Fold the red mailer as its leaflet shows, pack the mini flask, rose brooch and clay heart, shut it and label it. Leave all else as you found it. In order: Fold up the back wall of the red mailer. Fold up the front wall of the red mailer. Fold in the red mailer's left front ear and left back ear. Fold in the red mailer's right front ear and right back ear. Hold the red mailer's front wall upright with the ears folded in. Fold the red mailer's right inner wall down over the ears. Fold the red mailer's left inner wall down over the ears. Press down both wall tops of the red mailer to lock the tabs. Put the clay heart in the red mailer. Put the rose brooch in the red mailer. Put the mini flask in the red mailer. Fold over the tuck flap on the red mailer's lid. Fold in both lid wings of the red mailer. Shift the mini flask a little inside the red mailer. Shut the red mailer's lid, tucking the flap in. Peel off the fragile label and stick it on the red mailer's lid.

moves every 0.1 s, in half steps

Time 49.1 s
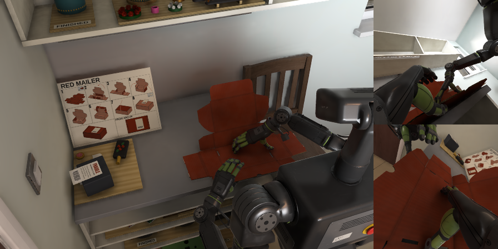C542 R564755487498600502400498490096t515463606i522629607m504632607r488631604l469624584e649720451 L543739447560526576484597480071t516499624i521413625m504413625r487412621l472410609e529744337

L498452539476520518500t499494501e410492529
Ri499500500m500482509 L496456547478518519500t498492501
L495464553477514520500t498490501
L495476559479508521500t497488500
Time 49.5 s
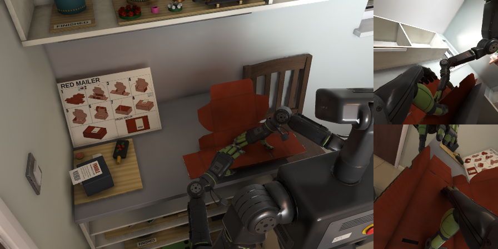C542 R564755487498600502400498490096t515463606i520629607m503632607r488631604l469624584e649720451 L543732454564545563468589468072t517501624i521413625m504413625r487412621l472410609e508741346

Rm502481509 L494486561479502521500t496487500
Ri501500500m502481510 L493498563479500521500t496486500
L492508560482500520500t495488500
Rm503480510 L494518557483500518500t494489500
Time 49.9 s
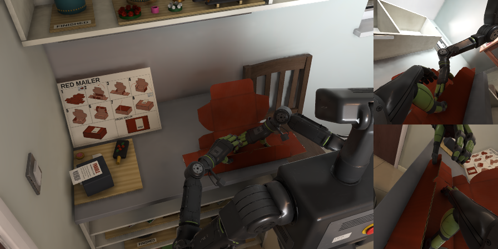C542 R564755487498600502400498491096t515463606i521630607m502632607r488631604l469624584e649720451 L541732468555566552453575454063t518491624i521413625m504413625r487412621l472410609e493735360

Rm504480510 L494520546486498516500t493492500
Rt500504503 L495512524
Rm505479510 Lt493498500
Lt494501499
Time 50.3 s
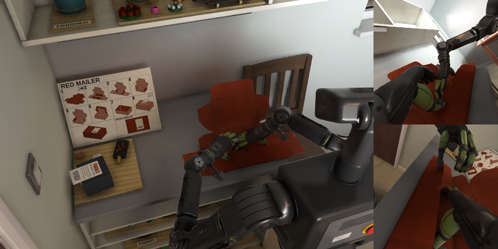C542 R564755487498600502400498491096t515463606i521630607m502632607r488631604l469624584e649720451 L540734472551571549450571450057t515485625i521413625m504413625r487412621l472410609e491732366

Lt495503499
Rm505478510 Lt495505499
Lt496507500
Lt496508500
Rt499504503m505477510 Lt496509500
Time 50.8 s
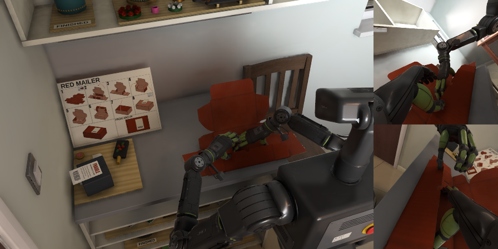C542 R564755488498600502400498491096t515463605i521629607m503632607r488631604l469624584e649720451 L540734472551570550450571451060t514488624i521413625m504413625r487412621l472410609e491733366

Lt497509500
Lt497509500
Lt498509499
Rm505476510
